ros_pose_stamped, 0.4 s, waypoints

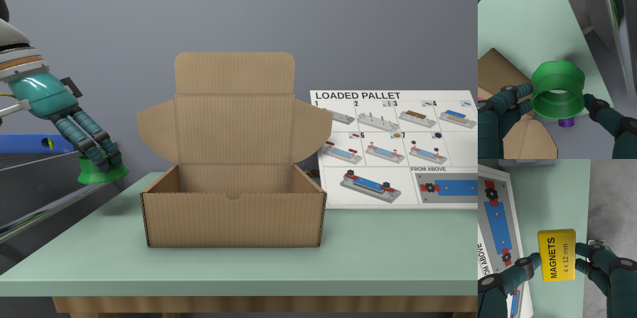R 473 -473 996, -1 0 -100, -100 -1 1, 39, tips 0 -27 145, 12 28 146, -12 28 146. L 534 260 987, 35 -26 -90, 58 82 -1, 61, tips 0 40 145, 12 -39 146, -12 -37 147. Base. Head 0 14. Camera 201 0 1071, 97 0 -25, 0 -100 0
right_pose: {position: {x: 0.4731, y: -0.4726, z: 0.9959}, orientation: {x: 0.711, y: -0.703, z: -0.003, w: 0.002}}
right_gripper: {position: 0.0386}
right_thumb: {thumb_x: 0.0000, thumb_y: -0.0274, thumb_z: 0.1446}
right_index: {index_x: 0.0115, index_y: 0.0283, index_z: 0.1462}
right_middle: {middle_x: -0.0115, middle_y: 0.0282, middle_z: 0.1464}
left_pose: {position: {x: 0.5345, y: 0.2602, z: 0.9875}, orientation: {x: 0.293, y: 0.929, z: -0.071, w: 0.213}}
left_gripper: {position: 0.0610}
left_thumb: {thumb_x: 0.0000, thumb_y: 0.0401, thumb_z: 0.1452}
left_index: {index_x: 0.0115, index_y: -0.0388, index_z: 0.1464}
left_middle: {middle_x: -0.0115, middle_y: -0.0373, middle_z: 0.1467}
base: {forward: 0.0000, left: 0.0000, turn_left: 0.000}
head: {pan: 0.001, tilt: 0.251}

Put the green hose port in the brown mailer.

right_pose: {position: {x: 0.4877, y: -0.3200, z: 0.9961}, orientation: {x: 0.536, y: -0.844, z: -0.003, w: 0.002}}
right_gripper: {position: 0.0241}
right_thumb: {thumb_x: 0.0000, thumb_y: 0.0010, thumb_z: 0.1325}
right_index: {index_x: 0.0115, index_y: 0.0043, index_z: 0.1383}
right_middle: {middle_x: -0.0115, middle_y: 0.0043, middle_z: 0.1385}
left_pose: {position: {x: 0.5053, y: 0.2657, z: 1.0176}, orientation: {x: 0.116, y: 0.968, z: -0.031, w: 0.218}}
left_gripper: {position: 0.0464}
left_thumb: {thumb_x: 0.0000, thumb_y: 0.0088, thumb_z: 0.1365}
left_index: {index_x: 0.0115, index_y: -0.0128, index_z: 0.1413}
left_middle: {middle_x: -0.0115, middle_y: -0.0113, middle_z: 0.1408}
base: {forward: 0.0000, left: -0.0001, turn_left: 0.000}
head: {pan: 0.004, tilt: 0.251}
